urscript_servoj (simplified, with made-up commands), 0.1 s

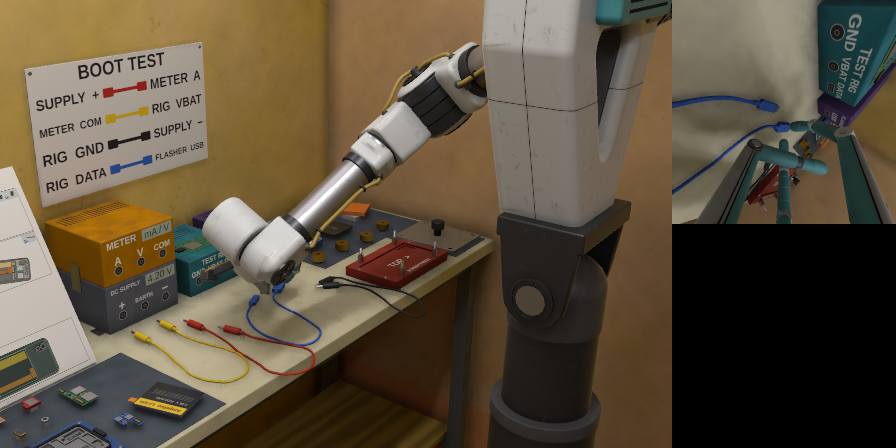R joints 60 19 -111 79 30 -97 144, 611 -223 22, 35 -68 -64, 30 -57 77, 46, tips 0 53 154, 15 8 199, -15 8 199. Torso joints 496. Base. Camera -296 766 646, 57 -74 -36, -79 -62 1
servoj([1.0407, 0.3273, -1.9335, 1.3740, 0.5317, -1.6876, 2.5122])
rq_move(188)
set_thumb([0.000, 0.053, 0.154])
set_index([0.015, 0.008, 0.199])
set_middle([-0.015, 0.008, 0.199])
set_torso([0.496])
set_base([0.000, 0.000, 0.0000])

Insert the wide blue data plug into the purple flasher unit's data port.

servoj([1.0270, 0.3092, -1.9580, 1.3203, 0.5327, -1.6458, 2.5227])
rq_move(187)
set_index([0.016, 0.009, 0.200])
set_middle([-0.016, 0.009, 0.200])
set_torso([0.495])
set_base([0.000, 0.000, -0.0001])
